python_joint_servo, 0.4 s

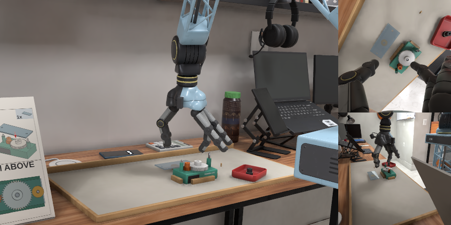R joints -36 40 -42 117 38 34 125, 652 -3 120, 6 -9 -99, -91 -42 -2, 85, tips 0 -55 176, 30 125 157, 0 54 178, -30 125 157. Torso joints 477. Base. Camera -203 962 422, 68 -71 -16, -72 -70 5
arm.servo_j([-0.620, 0.694, -0.734, 2.039, 0.665, 0.594, 2.175])
arm.gripper.move(0.085)
arm.move_thumb(0.000, -0.055, 0.176)
arm.move_index(0.030, 0.125, 0.157)
arm.move_middle(0.000, 0.054, 0.178)
arm.move_ring(-0.030, 0.125, 0.157)
torso.move(0.477)
base.move(0.000, 0.000, 0.000)

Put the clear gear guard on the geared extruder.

arm.servo_j([-0.487, 0.654, -0.572, 2.061, 0.585, 0.395, 1.755])
arm.gripper.move(0.120)
arm.move_thumb(0.000, -0.074, 0.176)
arm.move_index(0.030, 0.124, 0.157)
arm.move_middle(0.000, 0.072, 0.178)
arm.move_ring(-0.030, 0.124, 0.157)
